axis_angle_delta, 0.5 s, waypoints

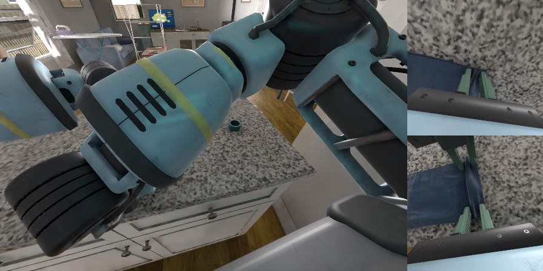R 418 75 937, 53 -1 -85, -1 -100 0, 21. L 538 73 934, 1 -1 -100, -1 -100 1, 20. Camera 211 -27 1253, 69 -23 -69, -32 -95 0

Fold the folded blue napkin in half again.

right position: 0.0 1.3 -0.5; rotation: 0.39 0.89 0.25 0.6; gripper: 0.3
left position: 0.1 1.4 -0.4; rotation: 0.32 0.67 -0.67 0.5; gripper: 0.1
